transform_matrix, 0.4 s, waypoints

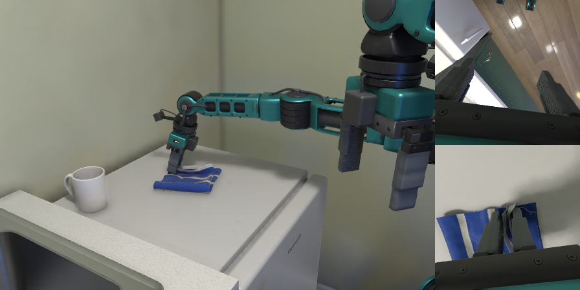R 498 -698 26, 25 -15 -96, -52 -86 0, 18. L 345 -30 289, 0 0 -100, 0 100 0, 94. Camera 650 328 511, -25 -89 -38, -96 28 -1
right matrix: 0.819 -0.516 0.252 0.498 -0.492 -0.857 -0.154 -0.698 0.295 0.002 -0.956 0.026; gripper: 0.018
left matrix: -1.000 -0.001 0.000 0.345 -0.001 1.000 -0.001 -0.030 0.000 -0.001 -1.000 0.289; gripper: 0.094

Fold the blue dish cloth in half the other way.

right matrix: 0.638 -0.738 0.217 0.502 -0.710 -0.674 -0.205 -0.698 0.298 -0.023 -0.954 0.027; gripper: 0.030
left matrix: -1.000 -0.001 0.000 0.346 -0.001 1.000 0.000 -0.029 0.000 0.000 -1.000 0.289
